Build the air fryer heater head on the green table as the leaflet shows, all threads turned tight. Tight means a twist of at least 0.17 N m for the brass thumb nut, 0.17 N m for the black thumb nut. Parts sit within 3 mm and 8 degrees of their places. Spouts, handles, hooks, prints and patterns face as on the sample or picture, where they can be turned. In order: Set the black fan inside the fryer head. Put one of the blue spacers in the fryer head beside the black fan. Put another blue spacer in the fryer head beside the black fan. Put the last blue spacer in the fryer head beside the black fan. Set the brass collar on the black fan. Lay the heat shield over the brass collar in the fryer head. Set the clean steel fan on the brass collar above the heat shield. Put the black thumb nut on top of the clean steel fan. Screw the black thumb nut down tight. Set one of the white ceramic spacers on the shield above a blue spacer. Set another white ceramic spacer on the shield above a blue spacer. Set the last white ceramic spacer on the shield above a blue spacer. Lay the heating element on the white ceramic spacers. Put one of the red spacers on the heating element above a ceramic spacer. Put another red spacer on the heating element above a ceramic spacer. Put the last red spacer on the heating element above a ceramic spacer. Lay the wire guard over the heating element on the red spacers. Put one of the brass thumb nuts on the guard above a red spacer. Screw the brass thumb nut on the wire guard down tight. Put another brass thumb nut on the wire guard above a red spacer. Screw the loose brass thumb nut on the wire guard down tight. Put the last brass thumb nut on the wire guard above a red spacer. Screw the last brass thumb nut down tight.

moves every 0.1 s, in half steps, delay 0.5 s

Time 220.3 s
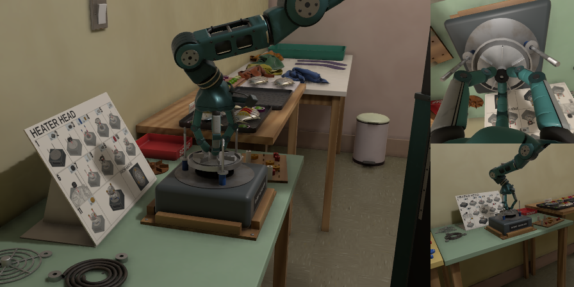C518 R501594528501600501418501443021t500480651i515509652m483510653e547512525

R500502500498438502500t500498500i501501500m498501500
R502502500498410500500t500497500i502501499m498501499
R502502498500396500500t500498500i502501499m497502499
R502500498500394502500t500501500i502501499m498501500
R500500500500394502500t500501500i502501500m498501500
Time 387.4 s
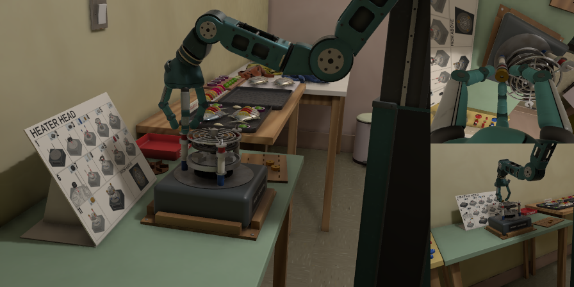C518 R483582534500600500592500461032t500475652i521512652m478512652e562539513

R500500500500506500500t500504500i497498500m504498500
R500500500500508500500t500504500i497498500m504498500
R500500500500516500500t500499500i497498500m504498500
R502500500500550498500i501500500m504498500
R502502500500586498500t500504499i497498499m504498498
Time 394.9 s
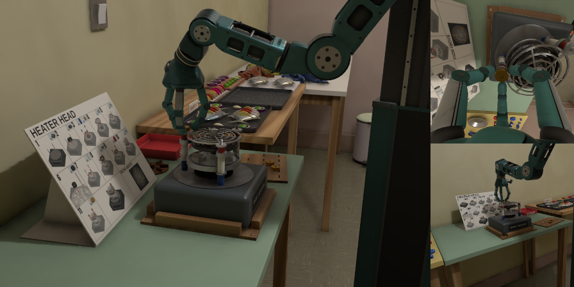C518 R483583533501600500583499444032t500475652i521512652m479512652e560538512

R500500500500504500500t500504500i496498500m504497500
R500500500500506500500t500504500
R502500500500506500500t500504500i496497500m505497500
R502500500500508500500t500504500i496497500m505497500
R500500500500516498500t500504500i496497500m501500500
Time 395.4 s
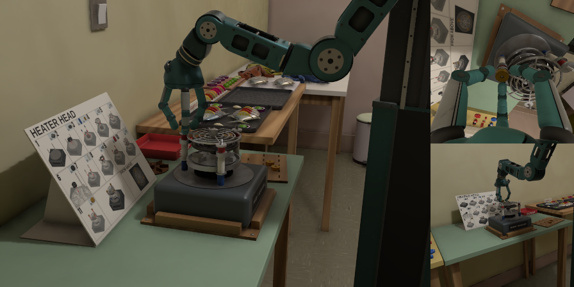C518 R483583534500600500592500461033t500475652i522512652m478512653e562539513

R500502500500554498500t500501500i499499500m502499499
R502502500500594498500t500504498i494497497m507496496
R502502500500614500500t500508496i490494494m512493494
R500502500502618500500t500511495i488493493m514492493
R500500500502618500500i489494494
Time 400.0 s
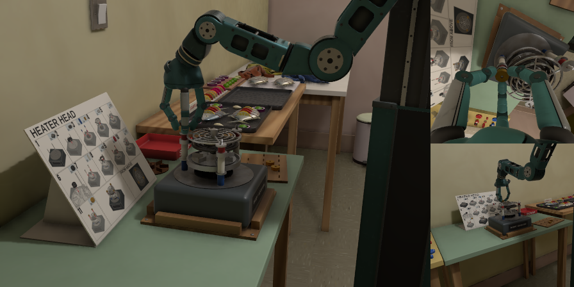C518 R483583534500600500591500458023t500480653i517510653m482510652e562539513

R499498496500600500500t500530480i464479468m537479469
R497498496500600500500t500529481i464480469
R497498496502600500500t500529482
R498498498502600500500i464480470
R498498498502600498500
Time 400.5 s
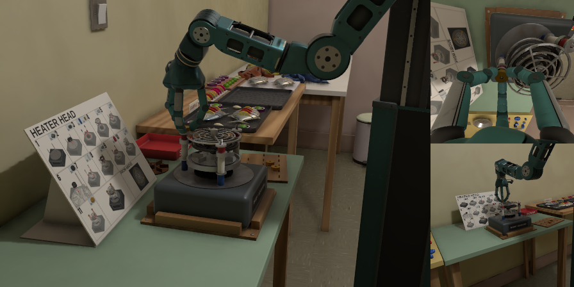C518 R483583534500600499567499426018t500482652i514508652m484510652e560538511

R498498500500600498500
R498498500500598500500
R498496502500582500500i464481470m537479469
R498496502500566498500i464481471
R498496502500552498500i464481471
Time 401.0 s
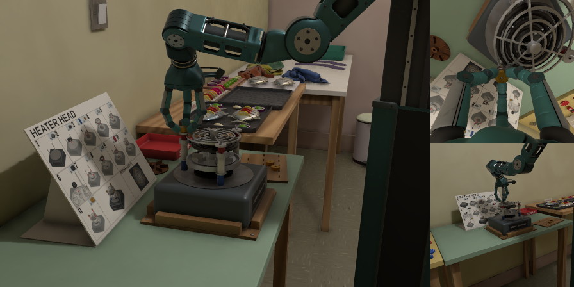C518 R483583533500600500484500401017t500483651i513508651m483510652e548529510

R498496502500544500500i464481471
R500496502500526500500i464481471m538479469
Ri464482471m538480469
Ri464482471m538480469
R500496502500502500500i464482471m538480469
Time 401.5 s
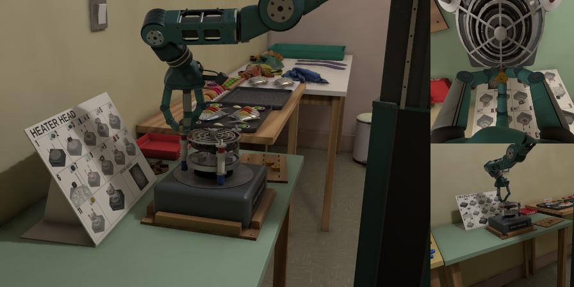C518 R483583533500600500425500434017t500483651i513508651m483510652e534514513

Ri464482471m538480469
Ri464482471m538480469
Rt500522487i471486480m530484479
Rt500508497i489495495m512494495
Rt500499500i501500500m500500501
Rt500499500m499501500
Rt500499499i501500499m499501499
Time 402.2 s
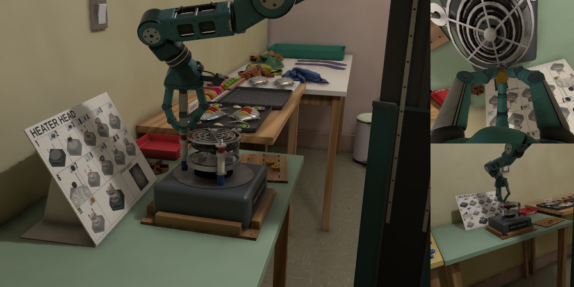C518 R483583533500600500414500450018t500483651i514508652m483510652e531508515

Rt500499499i501500499m498501499
Rt500497499i502501499m497502499
Rt500497500
Rt500499500m499501500
hold
R500500500500498500500
R500500500500484500500
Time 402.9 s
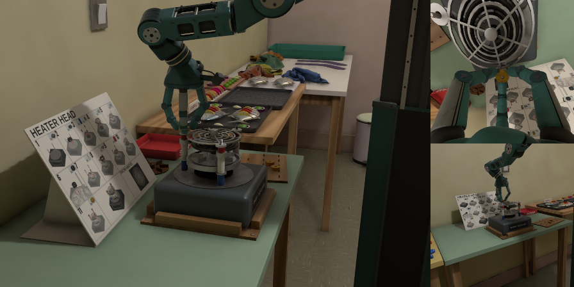C518 R483583534500600500413500450024t500481651i517510652m481511652e531507515

R500502498500464500500t500499500i502501500
R500502498498434500500
R500500498498410500500t500498501
R502500500500398500500i502501501
R504500499500394500500t500498501m499500501
R502500500500394502500
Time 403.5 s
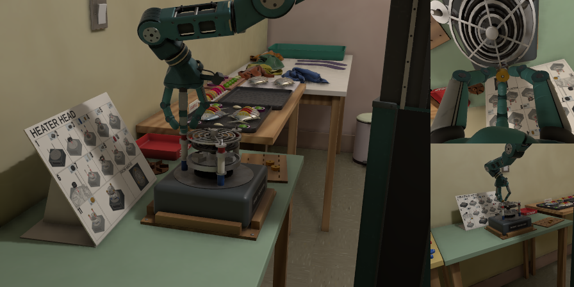C518 R483582534500600500416500447028t500479651i519511652m479512652e531509515

R502500500500402502500
R502500500502438502500t500499500
R500500502502476500500
hold
hold
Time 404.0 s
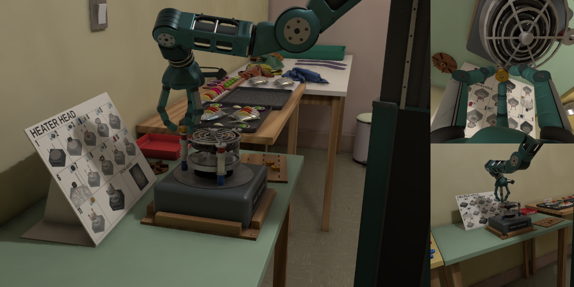C518 R483583533501600499478499403031t500477652i521512652m479512652e544526510

hold
hold
Rt500504501i495497500m505497500
hold
Rt500504500m505497500
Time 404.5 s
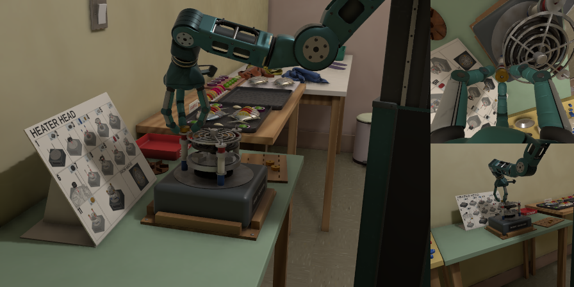C518 R483583534501600500525500403033t500475652i521512653m478513653e552533509

Rt500506500i495497500m505497500
Rt500506500i495497500m501500500
Rt500501500i498499499m502499499
Rt500512493i484491490m517490490
Rt500522486i471483478m531482478
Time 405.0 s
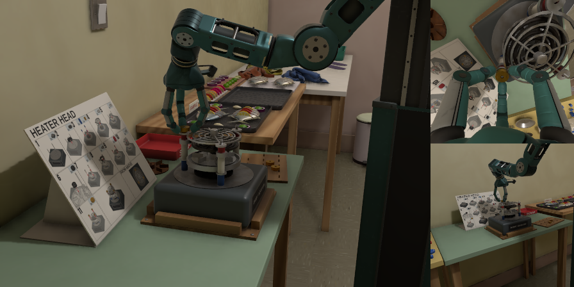C518 R483583534500600500525500403027t500478653i518511653m481511653e552533510

Rt500523487
Ri473484481m528484481
R500498502500508500500t500525485i470483477m531482477
R500498502500520500500t500528483i467481474m534480473
R500498500500532500500t500530480i464479469m537479469
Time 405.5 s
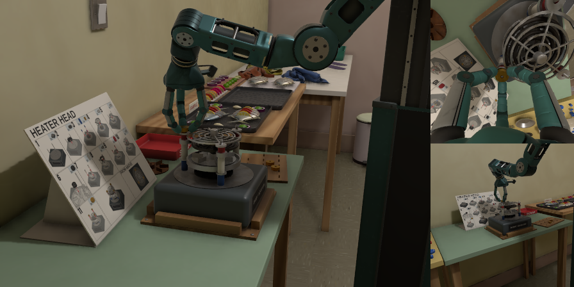C518 R483583534501600500525500403020t500482652i515509652m484510652e552533510

R500498500500538500500
R500498502500540500500i464480470
R502498502500542500500t500530481
R502498500500534500500
hold
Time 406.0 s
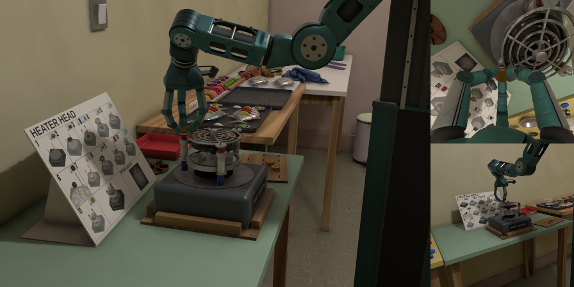C518 R483583533501600500516500401018t500482652i515508652m485509652e551532509

hold
R502496500500502500500
hold
hold
R502498500500528500500
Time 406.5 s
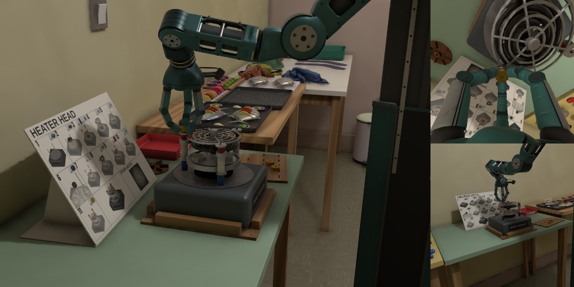C518 R483583534500600500484500401018t500482651i515509652m485509652e546528510

R502498500500556500500
R502498500500560500500
R502498500500550500500
R502496500500530500500
hold
hold
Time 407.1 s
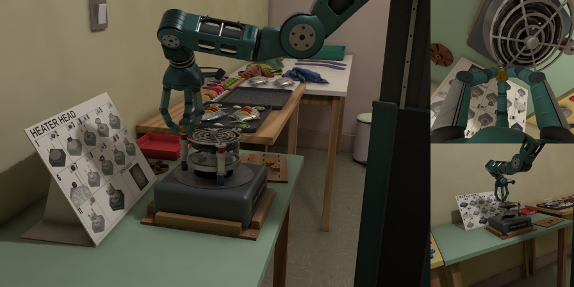C518 R483583534500600500477500403018t500482651i515508652m485509652e545526510

R502498500500530500500
R502498498500556500500
R502498498500560498500
R502496498500550498500
R502496498500532500500
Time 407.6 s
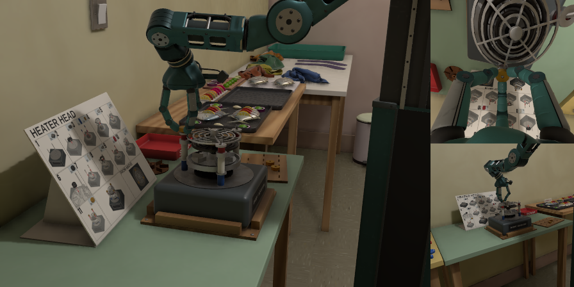C518 R483583534500600500445500416018t500483651i515509652m485509652e539520512

hold
hold
hold
Rt500521488i472485479m531482478
Rt500507497i490494495m512493495
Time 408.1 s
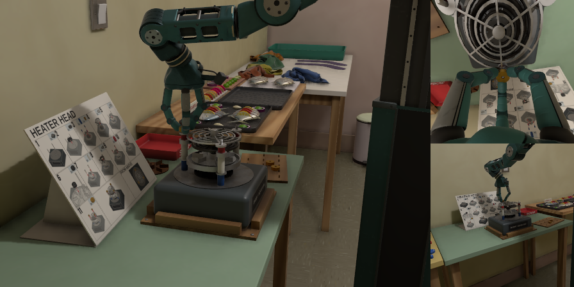C518 R483583534501600499419500442018t500483651i515509652m484509652e532510514

Rt500499500i501500500m500500501
Rt500499500m499500500
Rt500499499i501501499m499501499
Rt500498499i501501499m499501499
Rt500495499i504502499m497502499
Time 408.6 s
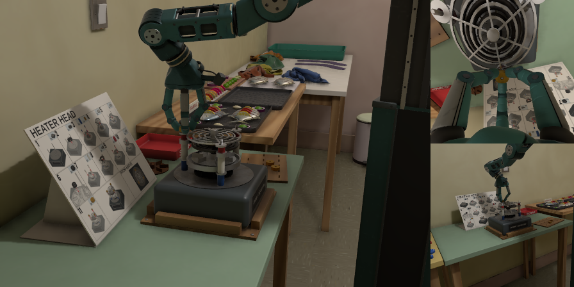C518 R484583533501600499416500446017t500484651i513508652m483510652e532509515

R498500500t500494501i505503500
Ri506503500m498501500
Ri503502500
R502500500500498500500t500499501i501501500
R502500500500484500500
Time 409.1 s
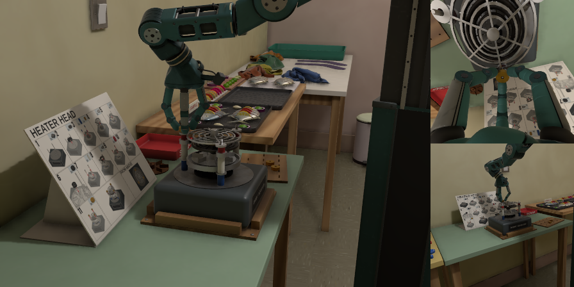C518 R483583534500600500415500447024t500481651i517510652m481511653e532509515

R500500498500464500500i500500501
R500500498500434500500
R500502500500412500500
R502502500500400500500
R502500500500396502500
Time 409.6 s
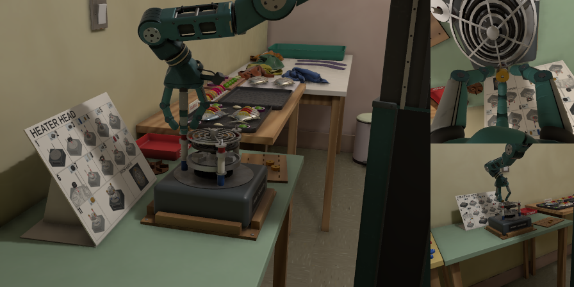C518 R483583534500600500416500446034t500475652i522513652m478513652e531509515

R502500500500396502500
R502498500502404500500
R502498500502440500500
R500500502500476500500
hold
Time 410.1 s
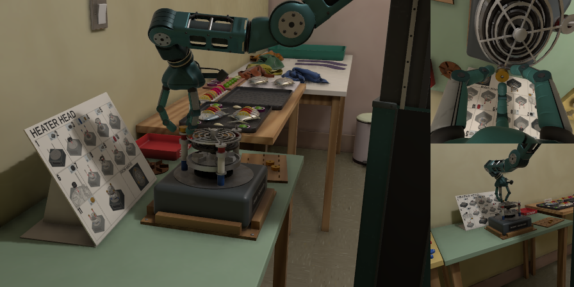C518 R483583534500600499462499407034t500475652i522513653m478513652e542523511

hold
hold
hold
Rt500505500i495497500m504498500
hold
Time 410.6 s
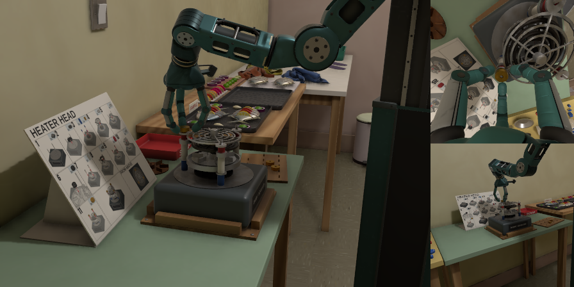C518 R483583534501600500527500404034t500475652i522513653m478513652e553533510

Rt500505500i495497500m504497500
Rt500505500i495497500m505497500
Rt500505500i495497500
Rt500501500i498499499m502499499
Rt500512494i483490490m516491491
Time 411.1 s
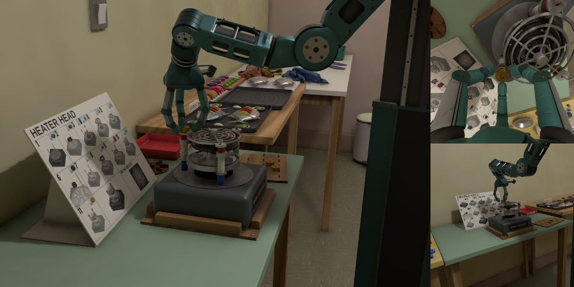C518 R483583534501600500527500404030t500477652i520512653m479512653e553533510

Rt500523485i470483477m530483478
Rt500531479i463478467m538478468
Rt500530480i464479469m536479470
R500498500500508502500
R500498500500520502500i465480470m535480471
R500498500500532500500
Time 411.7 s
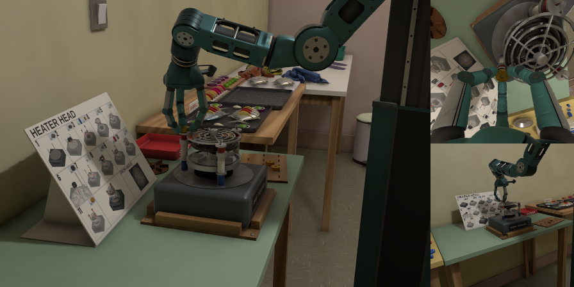C518 R483583534501600500527500404021t500481653i516509653m483510653e553533510

R500498500500538498500
R502498500500542498500
R502496498500544500500
R504496497500534500500
R503496495500518500500t500527483
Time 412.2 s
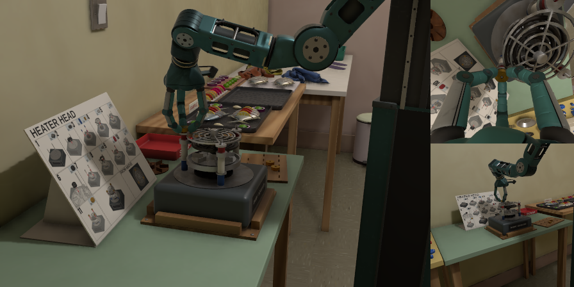C518 R483583534500600500521500402018t500482652i514508651m484509651e552533509

hold
hold
Rt500521488i471483479m528484480
R499494496t500508497i489494495m511494495
Rt500499500i501500500m501500500
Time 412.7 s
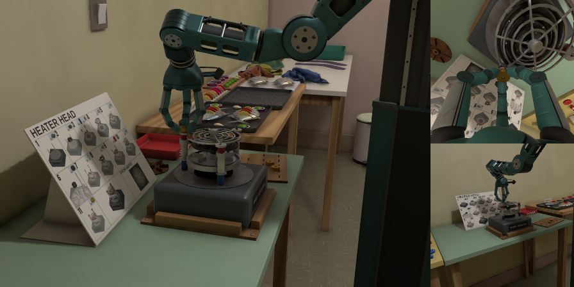C518 R483583534500600500488500401018t500484651i516509652m485509651e547528510

R499490496t500499500i501501500m499500500
R502478500500504500500t500499499i502501499
R507468505500508500500t500499499i502501499m499500499
R528470524500514500500t500495500i505503500m496502500
R551480543500518500500t500494501i505503501m495503500
R567492559500522500500t500495501
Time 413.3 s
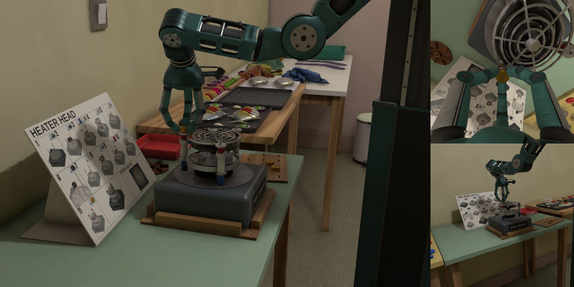C518 R483583534501600500486500401022t500482652i516509652m482510652e546528510

R574504566500524500500t500497501
R577518568500524498500t500498501m499501501
R576528566500524498500
R572538564500524500500i501501500
R570546561502526500500
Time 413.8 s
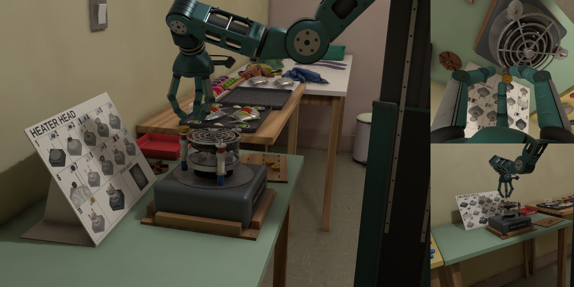C518 R490576540500600500475500403031t500477651i521512652m479512652e549530512

R567552559502526498500
R567556559500524498500
R565556557500522500500
R565558557502524500500
R565556557502524500500
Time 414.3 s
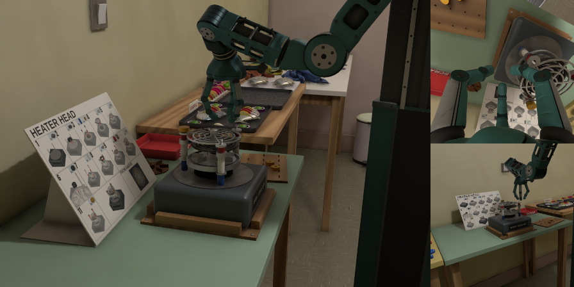C518 R510583557500600499454499411035t500474653i522513652m477513653e561538519

R565556557500524500500
R565556557500524500500
R563556555502524500500
R556552548502522500500
R547548542502518500500
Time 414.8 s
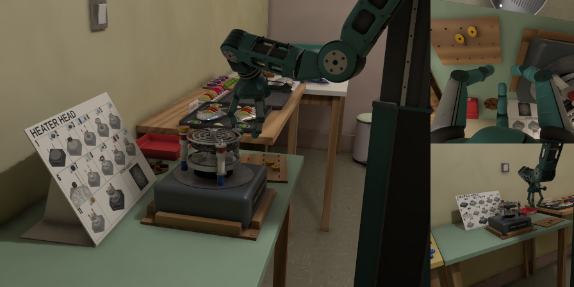C518 R527598573500600500435500424035t500474653i523513652m477513653e571542524

R530542528502514500500
R516532512500510500500
R505516503500506500500
hold
R500500500
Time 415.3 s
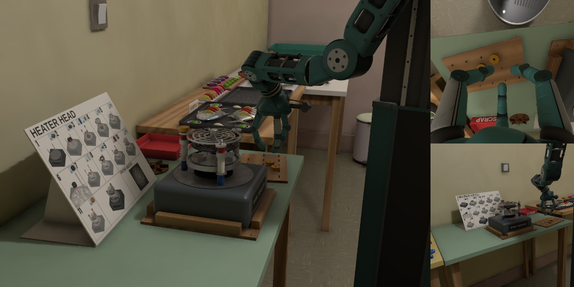C518 R544612587500600499421499439036t500474653i523513652m477513653e576542531

hold
R500502500
R498514500
R498526500
R498534500
R498536500
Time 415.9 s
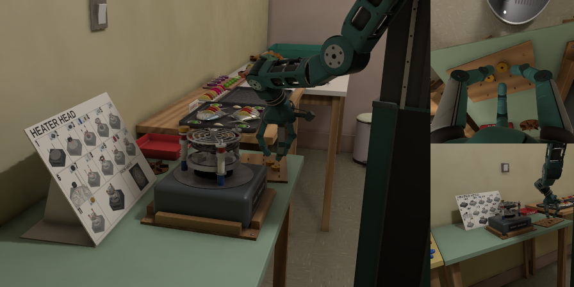C518 R547618589500600500417500445036t500474653i523513652m477513653e575540534

R500532500
R500524500
R500514500
R500504500
hold
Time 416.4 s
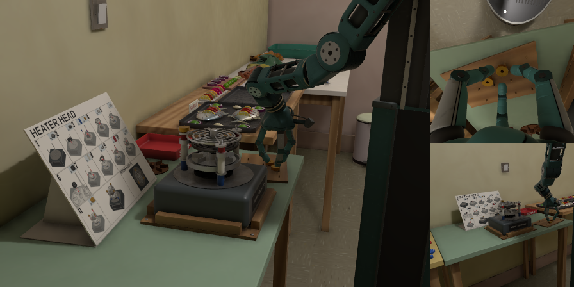C518 R546624589500600500417500444036t500474653i523513652m477513653e574538536

hold
Rt500505500i496498500m505497500
hold
Rt500505500i496498500
Rt500505500i496498500m505497500
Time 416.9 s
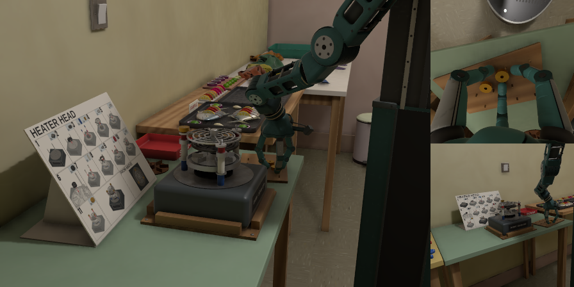C518 R546628590500600500417500444035t500474653i523513652m478513653e571536539

Rt500505500i496498500m505497500
Rt500505500i496498500
Rt500502499i497499499m503498498
Rt500506497i492496496m508495495
Rt500510494i487493493m514492492
Rt500511494i487492492m514492492
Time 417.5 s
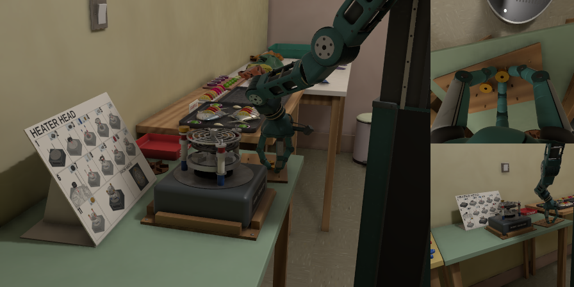C518 R546628590500600500417500444025t500480653i519511652m482510653e571536539

R500490500t500511495i487493493
R500472500
R500450500i488493494m513492493
R500430500
R500420500
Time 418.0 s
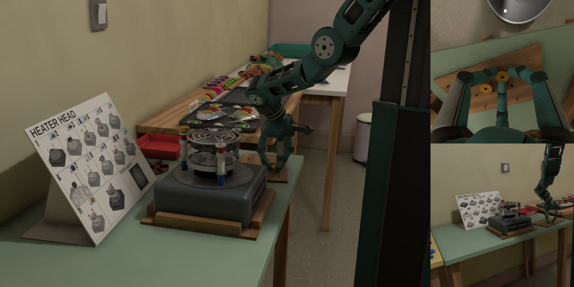C518 R546628589500600500417500444020t500482652i517510652m484509652e571536539

R500422500
R500434500
R500452500
R500472500
R500488500
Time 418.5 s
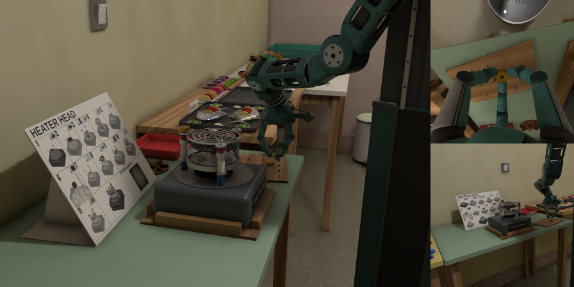C518 R546616589500600500417500444020t500482652i516509652m484509652e575540535

Ri489493494m512493494
hold
hold
hold
B499500500
